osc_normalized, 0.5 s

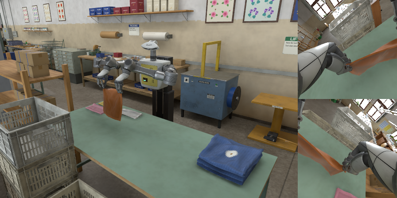R 659 -61 1104, 0 0 -100, 100 0 0, 0, tips 17 40 135, 25 55 136, 4 52 135, -11 51 131. L 661 147 1103, 0 0 -100, -100 0 0, 0, tips 17 -42 135, 26 -54 136, 4 -52 136, -11 -51 131. Base. Camera 1721 1367 1600, -71 -62 -33, -65 76 -1

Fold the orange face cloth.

[-0.004, -0.009, 0.001, 0.002, -0.002, 0.000, 1.00, 0.000, 0.000, 0.000, 0.000, 0.000, 0.000, 0.000, 0.000, 0.000, 0.000, 0.000, 0.000, -0.004, -0.010, 0.003, 0.000, 0.000, 0.000, 1.00, 0.000, 0.000, 0.000, 0.000, 0.000, 0.000, 0.000, 0.000, 0.000, 0.000, 0.000, 0.000, -0.506, -0.147, 0.000]
